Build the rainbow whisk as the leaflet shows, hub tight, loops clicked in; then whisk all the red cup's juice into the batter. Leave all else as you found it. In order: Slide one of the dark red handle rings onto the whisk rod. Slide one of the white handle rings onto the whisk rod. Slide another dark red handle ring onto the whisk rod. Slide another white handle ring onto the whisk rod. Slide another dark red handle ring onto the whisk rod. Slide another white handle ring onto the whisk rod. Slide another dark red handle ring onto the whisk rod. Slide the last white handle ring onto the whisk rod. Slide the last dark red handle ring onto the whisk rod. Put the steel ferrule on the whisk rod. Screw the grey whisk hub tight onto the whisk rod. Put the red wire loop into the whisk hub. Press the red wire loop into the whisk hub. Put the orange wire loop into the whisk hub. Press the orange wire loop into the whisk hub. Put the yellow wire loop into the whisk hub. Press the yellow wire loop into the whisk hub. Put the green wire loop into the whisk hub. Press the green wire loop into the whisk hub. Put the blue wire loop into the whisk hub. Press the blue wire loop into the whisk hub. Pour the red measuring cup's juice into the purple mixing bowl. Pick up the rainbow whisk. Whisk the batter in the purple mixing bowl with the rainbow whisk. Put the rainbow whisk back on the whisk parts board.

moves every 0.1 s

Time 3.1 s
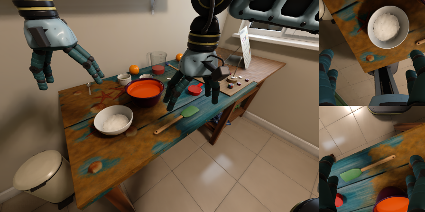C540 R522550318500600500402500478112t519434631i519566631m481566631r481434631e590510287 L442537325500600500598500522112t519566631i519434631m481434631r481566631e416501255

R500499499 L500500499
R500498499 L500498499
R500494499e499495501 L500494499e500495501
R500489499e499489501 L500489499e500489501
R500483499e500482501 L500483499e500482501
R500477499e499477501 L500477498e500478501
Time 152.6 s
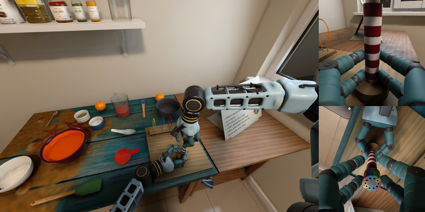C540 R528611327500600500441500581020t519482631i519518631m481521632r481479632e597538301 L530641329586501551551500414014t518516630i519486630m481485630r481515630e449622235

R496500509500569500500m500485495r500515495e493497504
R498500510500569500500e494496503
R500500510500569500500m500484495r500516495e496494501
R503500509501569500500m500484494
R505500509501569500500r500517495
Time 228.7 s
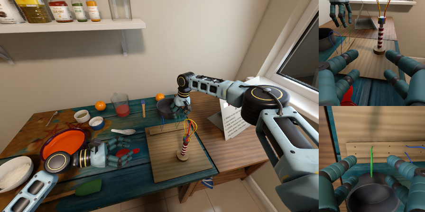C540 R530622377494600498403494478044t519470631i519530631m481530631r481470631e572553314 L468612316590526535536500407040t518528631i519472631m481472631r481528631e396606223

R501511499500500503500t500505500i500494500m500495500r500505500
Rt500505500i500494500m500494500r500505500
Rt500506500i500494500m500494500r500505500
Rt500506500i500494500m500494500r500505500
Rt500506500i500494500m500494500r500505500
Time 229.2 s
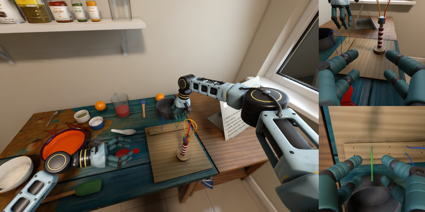C540 R530624377493600498403492478026t519479631i519521632m481522631r481477631e573554314 L468612316590526535536500407040t518528631i519472631m481472631r481528631e396606223

Rt500506500i500494500m500494500r500505500
Rt500506500i500494500m500494500r500505500
Rt500506500i500494500m500494500r500505500
Rt500506500i500494500m500494500r500505500
Rt500506500i500494500m500494500r500505500
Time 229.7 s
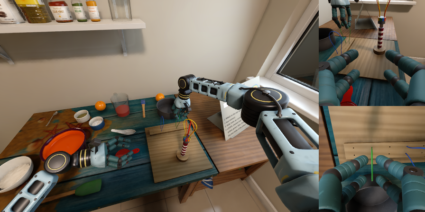C540 R530624377493600498403492478008t519488631i519513632m481513631r481484631e573554314 L468612316590526535536500407040t518528631i519472631m481472631r481528631e396606223

Rt500506500i500494500m500494500r500505500
Rt500506500i500494500m500494500r500505500
Rt500505500i500494500m500494500r500505500
Rt500501500i500499500m500495500r500505500
Ri500499499m500499499r500505500
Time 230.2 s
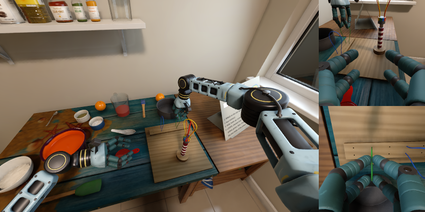C540 R530624377493600498403492478000t519492632i519508632m481508632r481491631e573554314 L468612316590526535536500407040t518528631i519472631m481472631r481528631e396606223

Rr500505500
Rt500505498i500494498m500494498r500502499
Rt500506498i500491497m500491497r500503498
Rr500503498
Ri500493497r500504498
hold
Rm500493497
hold
R500498499
R500492499
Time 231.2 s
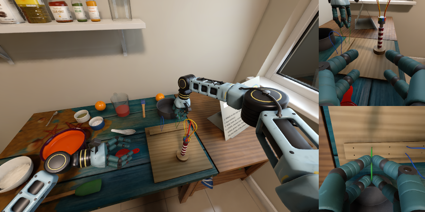C540 R530624377493600498403492478000t519493632i519507632m481507632r481492631e573554314 L468612316590526535536500407040t518528631i519472631m481472631r481528631e396606223

R501485499
R501475499501501499500
R501465498
R501453497500500498500e500479498
R501441495500500498500e500473497
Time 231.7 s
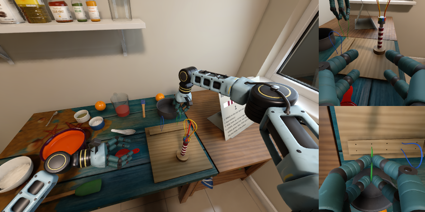C540 R530613377494600499403494478000t519493632i519508632m481506631r481491631e575549313 L468612315590526535536500407040t518528631i519472631m481472631r481528631e396606223

R500433494500500498500e498470496
R500428493500500498500e495470496
R499426493500500498500e490471496
R499426493500500498500e486471495
R500427493500500498500e481471496
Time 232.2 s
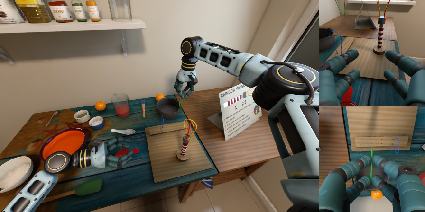C540 R530581375497600500402497478000t519493632i519508632m481506631r481491631e573535311 L468612316590526535536500407040t518528631i519472631m481472631r481528631e396606223

R500427492500498498500m500495498r500505498e478471494
R500430485501490498500
R501437476501479498500
R502452465501467498500
R503468458500457498500
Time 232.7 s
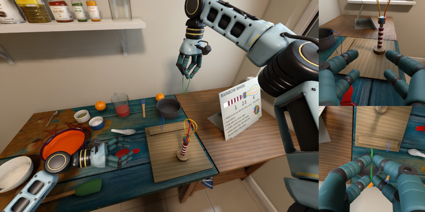C540 R530552368499600501409500458000t519493632i519508632m481506631r481491631e571524307 L469612316590525535536500407040t518528631i519472631m481472631r481528631e396606223

R504484455500451499500e531492486
R504494454499448499500e533493484
R504500454499448500500e532497485
R503502455499449500500e529503488
R503502459499454500500e524504490
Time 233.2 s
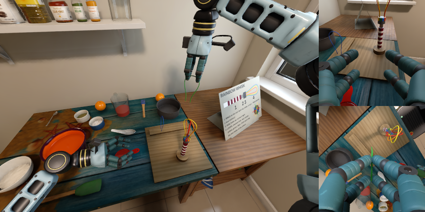C540 R532548348500600501464501407000t519493632i519508632m481506632r481491631e585522300 L468612316590526535536500407040t518528631i519472631m481472631r481528631e396606224

R502502467499462500500e518500490
R501502479499476500500e510497492
R501502489r500506497
hold
R500500499499499500500
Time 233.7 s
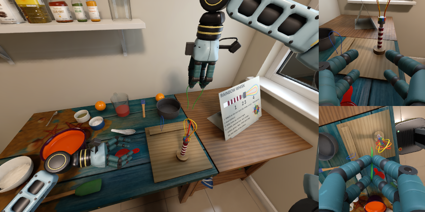C540 R532549339500600501498501400000t519493632i519508632m481506632r481492631e590521297 L468612316590526535536500407040t518528631i519472631m481472631r481528631e396606224

hold
hold
R500500487
R501500477
R501499470
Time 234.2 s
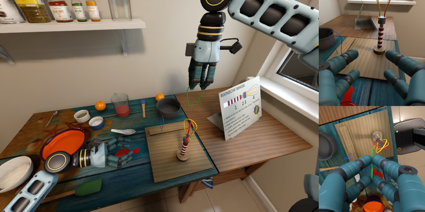C540 R532549336500600500499500400000t519493632i519508632m481506632r481492631e591521296 L468612316590526535536500407040t518528631i519472631m481472631r481528631e396606223

R502499471
R501501480
R500505490
R500512497
R499520499
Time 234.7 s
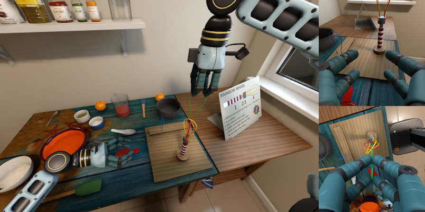C540 R532551329500600500499500400000t519493632i519508632m481506632r481492631e595523295 L468612316590526535536500407040t518528631i519472631m481472631r481528631e396606224

R499529499499500499500e504508502
R499537499e504509502
R498541500500500499500
R498542500500500499500
R498535499500500499500
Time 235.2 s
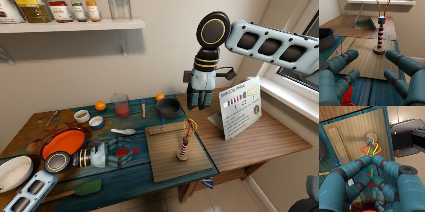C540 R531567329502600499499499400000t519493632i519508632m481506632r481492631e597528296 L468612316590526535536500407040t518528631i519472631m481472631r481528631e396606224

R499527499
R500516499
R500507499500500500500
hold
hold
hold
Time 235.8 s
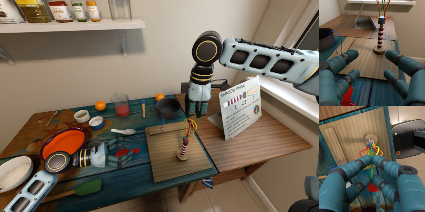C540 R531574329502600499499499400000t519493632i519508632m481506632r481492631e598530297 L468612316590526535536500407040t518528631i519472631m481472631r481528631e396606224

R501505499
R501512499500499499500
R501515499
R500514499
R500511499
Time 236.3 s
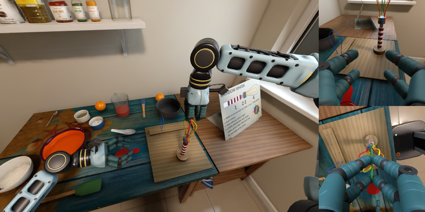C540 R531579329503600499499499400000t519493632i519508632m481506632r481492631e598532297 L468612316590526535536500407040t518528631i519472631m481472631r481528631e396606224

R500509499e500500500
hold
hold
hold
hold
Rt500503499i500497499m500497499r500502499
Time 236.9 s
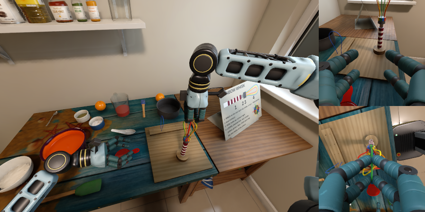C540 R531581329503600499499499400000t519493632i519508632m481507632r481492630e598532297 L468612316590526535536500407040t518528631i519472631m481472631r481528631e396606224

Rt500501500i500501500m500499500r500499500
Rt500498500i500502500m500502500r500498500
Rt500496500i500504500m500504500r500496500
Rt500488499i500509499m500511499r500490500
Rt500479499i500521499m500521499r500476500
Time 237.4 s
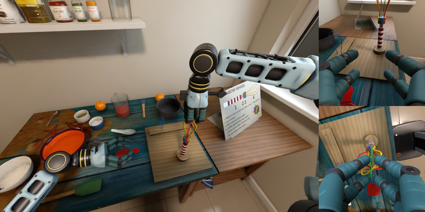C540 R531581329503600499499499400008t519488632i519512632m481511632r481487631e598532297 L468612316590526535536500407040t518528631i519472631m481472631r481528631e396606224

Rt500476499i500524499m500525499r500474500
Ri500518499r500482500
Rt500492500m500510500r500493500
Rt500498500
Ri500501500
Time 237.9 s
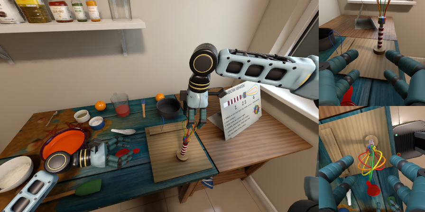C540 R531581329503600499499499400054t519465631i519535631m481534631r481465631e598532297 L468612316590526535536500407040t518528631i519472631m481472631r481528631e396606224

hold
R501506499500499501500
R501518499500499502500
R501528499501509502500
R501530499501527502500
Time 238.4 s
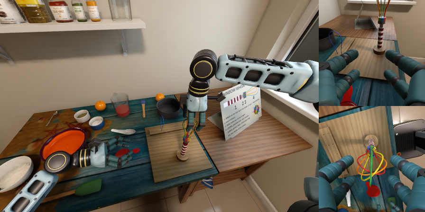C540 R531586329502600499497499400054t519465631i519535631m481535631r481465631e599534297 L468612316590526535536500407040t518528631i519472631m481472631r481528631e396606224

R501527499501544502500e504506499
R500520499501556501500e502501499
R500515499501562500500e500499500
R500512499500565500500e500499500
R500511499500565500500
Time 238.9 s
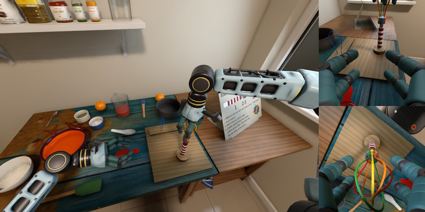C540 R531596329500600500425500434054t519465631i519535631m481535631r481465631e600536297 L468612316590526535536500407040t518528631i519472631m481472631r481528631e396606224

R500511499500565500500
R501513499500554500500
R501515499500535500500
R500518499500517500500
R500519499e498503503
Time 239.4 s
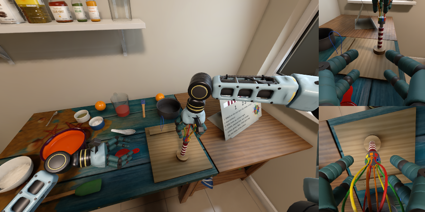C540 R531602330500600500400500498054t519465631i519535631m481535631r481465631e600537297 L468612316590526535536500407040t518528631i519472631m481472631r481528631e396606224

R500517498e499502502
R501516499500500500500
hold
hold
hold
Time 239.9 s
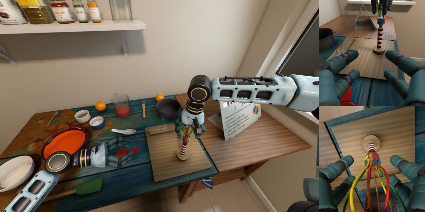C540 R531603331499600501400499500054t519465631i519535631m481535631r481465631e600537299 L468613316590525535536500407040t518528631i519472631m481472631r481528631e396606225

hold
R502504500
R502491500
R502471501
R501451500e500484494
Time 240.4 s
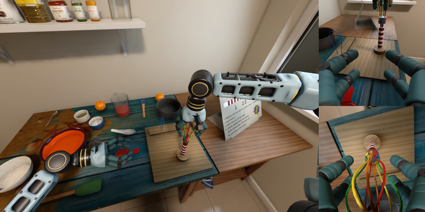C540 R531597330500600500400500500054t519465631i519535631m481535631r481465631e600536296 L468612316590526535536500407040t518528631i519472631m481472631r481528631e396606223

R500437497e498479493
R499435497e495479495
R494444507500498500500e487480501
R488461518500496500500e479483508
R479489533500494500500e470490518
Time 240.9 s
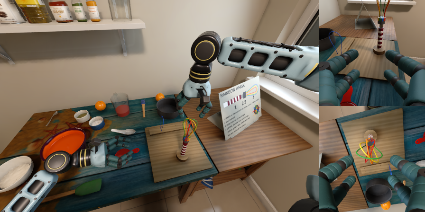C540 R529574334500600500400500497054t519465631i519535631m481535631r481465631e597527296 L468612316590526535537500407040t518528631i519472631m481472631r481528631e396606224

R473515543500494500500e463499525
R469531549500493500500e457507529
R468537551501493500500e454513529
R468538551501493500500e450517527
R468539551502494500500e447521524
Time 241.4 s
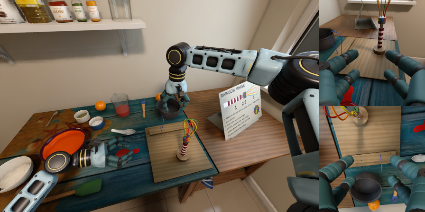C540 R516587356500600498401500487054t519465631i519535631m481535631r481465631e578530308 L468612316590526535537500407040t518528631i519472631m481472631r481528631e396606223

R470542549502494501500e446526521
R472545545502494501500
R480552533502494501500
R488556519502495500500
R495550508502496500500
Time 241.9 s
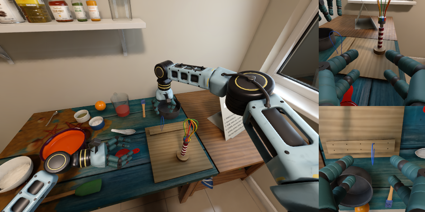C540 R506609371500600499402500479054t519465631i519535631m481535631r481465631e558543315 L469612315590526535537500407040t518528631i519472631m481472631r481528631e396606223

R499538502
R501522499
hold
hold
R500500499
hold
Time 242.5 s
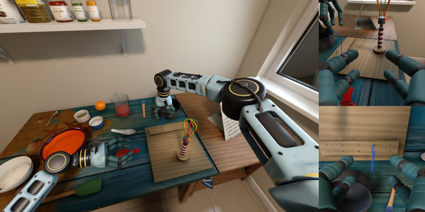C540 R506617372500600500402500478054t519465631i519535631m481535631r481465631e557548315 L469612315590526535536500407040t518528631i519472631m481472631r481528631e396606223

hold
R501506499499499503500t500505500i500495500m500495500r500505500
R501513499499499506500e504507501
R502517499499500506500t500505500i500495500m500495500r500505500e504508501
R501515499499500505500t500505500i500495500m500494500r500505500
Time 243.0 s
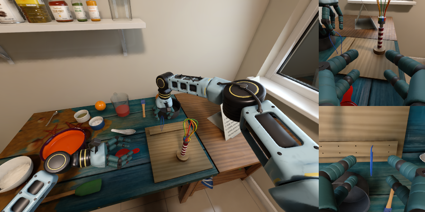C540 R506620372495600499403495477045t519469631i519531631m481531631r481469631e558550316 L469612316590526535536500407040t518528631i519472631m481472631r481528631e396606223

R501510499t500505500i500495500m500494500r500505500
R501505499500500501500t500505500i500495500m500494500r500505500
R501501499t500506500i500495500m500494500r500505500
Rt500506500i500495500m500494500r500505500
Rt500506500i500495500m500494500r500506500
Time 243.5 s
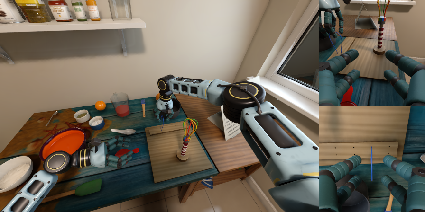C540 R506623372493600498403493477030t519478631i519524631m481522631r481476631e558551316 L469612315590526535536500407040t518528631i519472631m481472631r481528631e396606223

Rt500506500i500495500m500494500r500506500
Rt500506500i500495500m500494500r500505500
Rt500506500i500495500m500494500r500506500
Rt500506500i500495500m500494500r500505500
Rt500506500i500495500m500494500r500506500
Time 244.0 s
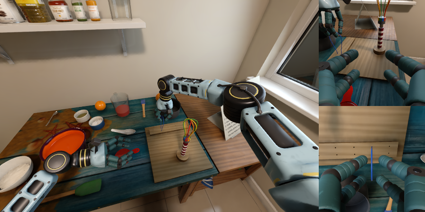C540 R506623372493600498403493477014t519487631i519517631m481514632r481484631e558551316 L469612316590526535536500407040t518528631i519472631m481472631r481528631e396606223

Rt500506500i500495500m500494500r500506500
Rt500506500i500495500m500494500r500506500
Rt500505500i500495500m500494500r500506500
Rt500502500i500495500m500499500r500506500
Rt500500499i500495500m500499499r500506500
